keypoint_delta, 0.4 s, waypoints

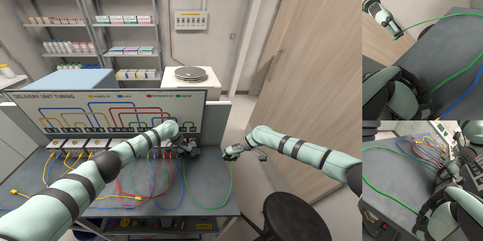R 237 580 387, 0 100 0, -99 0 13, 0, tips 15 31 90, 16 45 92, 6 38 53. L 13 599 418, -17 98 -7, -98 -18 -7, 0, tips 17 -31 91, 17 -44 92, 6 -37 53. Base. Head 0 38. Camera 642, 0 64 77, 100 0 0

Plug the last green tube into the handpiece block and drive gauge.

R499499499506500498497500499t500504498i500496498m500500500 L496503503500501516500501516t499490495i501510494m500501501 B500500500 E500499
